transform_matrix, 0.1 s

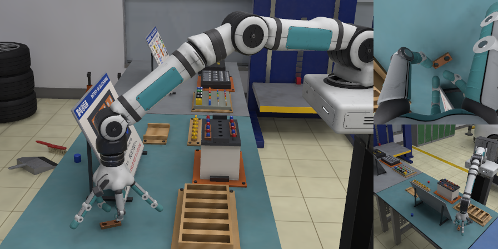R 727 225 38, 0 -1 -100, 35 -94 1, 31, tips 0 -24 133, 113 -37 129, 14 20 133, -14 19 132, -111 -36 131. Base. Camera 587 1311 684, -4 -94 -34, -100 4 1
matrix: 0.935 0.354 -0.005 0.727 0.354 -0.935 -0.008 0.225 -0.007 0.006 -1.000 0.038; gripper: 0.031; thumb: 0.000 -0.024 0.133; index: 0.113 -0.037 0.129; middle: 0.014 0.020 0.133; ring: -0.014 0.019 0.132; little: -0.111 -0.036 0.131
base: 0.000 0.000 0.000

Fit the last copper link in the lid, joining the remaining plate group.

matrix: 0.935 0.355 0.002 0.727 0.355 -0.935 -0.005 0.227 0.000 0.005 -1.000 0.023; middle: 0.014 0.019 0.132; ring: -0.013 0.018 0.132; little: -0.113 -0.037 0.129
